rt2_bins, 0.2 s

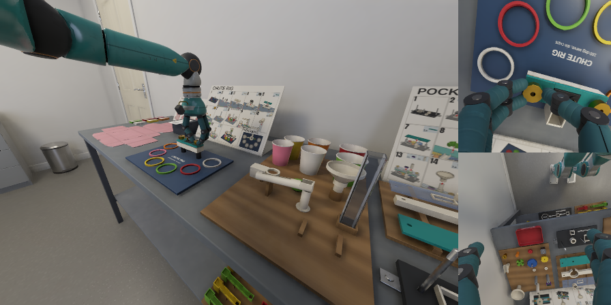R 285 -332 370, 0 0 -100, 0 100 0, 126, tips 0 -75 146, 12 74 147, -12 74 147. L 457 531 86, 0 0 -100, -35 94 0, 17, tips 0 17 145, 12 -17 147, -12 -17 146. Base. Head 46 24. Camera 173 66 270, 64 66 -41, 72 -70 0

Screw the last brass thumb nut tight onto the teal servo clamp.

0 128 128 128 128 128 128 0 128 128 128 128 128 128 128 128 128 129 127 127 128 128 43 250 128 128 128 128 128 128 128 128 128 128 128 128 128 128
